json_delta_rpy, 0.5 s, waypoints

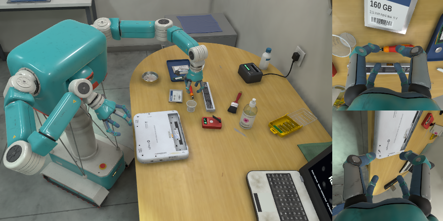R 477 -187 906, 61 21 -76, 79 -9 61, 70, tips 0 -42 123, 42 0 123, 0 42 123, -42 0 123. L 595 267 806, -4 6 -100, -98 19 5, 50, tips 0 31 123, 32 0 123, 0 -32 123, -32 0 123. Base. Camera 921 -764 1674, -30 65 -69, 90 44 3

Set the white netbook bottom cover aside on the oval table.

{"right": {"position": {"x": -0.5, "y": 0.1, "z": 0.9}, "rotation": {"roll": 0.2, "pitch": 0.4, "yaw": 0.0}, "thumb": {"thumb_x": 0.0, "thumb_y": -0.2, "thumb_z": 0.0}, "index": {"index_x": 0.4, "index_y": 0.0, "index_z": 0.8}, "middle": {"middle_x": 0.0, "middle_y": 0.2, "middle_z": 0.8}, "ring": {"ring_x": 0.8, "ring_y": 0.0, "ring_z": 0.8}}, "left": {"position": {"x": -5.1, "y": -3.1, "z": 40.2}, "rotation": {"roll": 0.2, "pitch": -0.1, "yaw": -0.2}, "grip": 0.48, "thumb": {"thumb_x": 0.0, "thumb_y": 7.5, "thumb_z": 0.0}, "index": {"index_x": 7.5, "index_y": 0.0, "index_z": 0.0}, "middle": {"middle_x": 0.0, "middle_y": -7.5, "middle_z": 0.0}, "ring": {"ring_x": -7.5, "ring_y": 0.0, "ring_z": 0.0}}}
